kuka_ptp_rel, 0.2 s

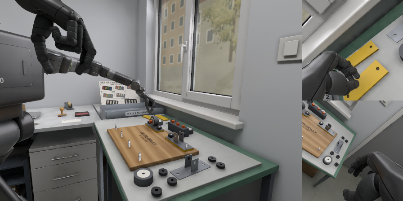R joints -23 132 43 121 111 -43 24, 415 -157 347, 0 0 -100, 82 58 0, 37, tips 15 21 124, 24 72 125, 6 73 125, -10 40 66, -22 39 59. L joints 70 87 -90 70 81 -33 27, 412 709 73, 0 0 -100, -82 -57 0, 0, tips 15 -41 125, 24 -55 126, 7 -53 126, -10 -40 66, -21 -39 59. Torso joints 275. Base. Camera 642 -439 335, -18 97 -15, 98 19 2

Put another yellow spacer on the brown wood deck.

R: GRIP(36.7)
L: PTP_REL {A1 -0.41, A2 -0.83, A3 -0.22, A4 -0.30, A5 -3.63, A6 -0.46, A7 6.08}
L: GRIP(27.8)
L: SET_thumb({thumb_x 0.2, thumb_y 14.4, thumb_z 0.1})
L: SET_index({index_x 0.1, index_y -12.7, index_z 0.1})
L: SET_middle({middle_x 0.0, middle_y -14.0, middle_z 0.1})
